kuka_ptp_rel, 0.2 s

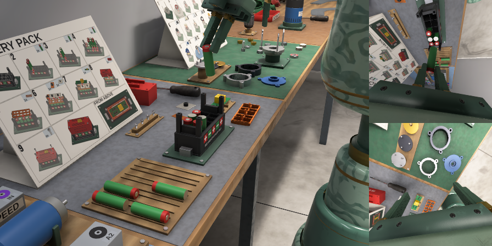R joints 99 43 -117 98 -111 79 -104, 465 -242 204, 0 0 -100, -71 -71 0, 110. L joints 88 25 -104 121 126 -141 45, 359 170 238, 17 50 -85, -96 29 -2, 20. Torso joints 458. Base. Camera -82 947 467, 50 -76 -42, -84 -55 0

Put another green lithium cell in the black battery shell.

R: PTP_REL {A1 -0.12, A2 0.00, A3 -0.01, A4 -0.07, A5 -0.02, A6 -0.11, A7 -0.01}
L: PTP_REL {A1 -3.01, A2 -6.32, A3 -9.84, A4 -1.96, A5 -11.36, A6 0.13, A7 -3.69}
L: GRIP(12.0)
